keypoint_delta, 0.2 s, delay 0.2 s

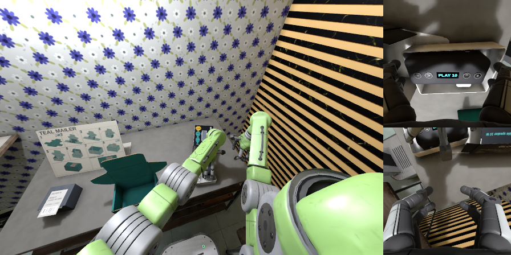R 263 616 416, -14 99 1, 7 0 100, 52, tips 19 -34 147, 18 34 146, -18 34 146, -18 -34 146. L 86 726 412, -14 99 -1, 8 0 -100, 126, tips 18 92 135, 18 -92 135, -18 -92 135, -18 92 135. Base. Camera 1577, 0 70 71, 100 0 0

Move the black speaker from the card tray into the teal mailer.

R500500500500500495500500504t500500500i500499500m500500500r500500500 L500500500500500500500500500t500488508i500515510m500515510r500485510 B500500500
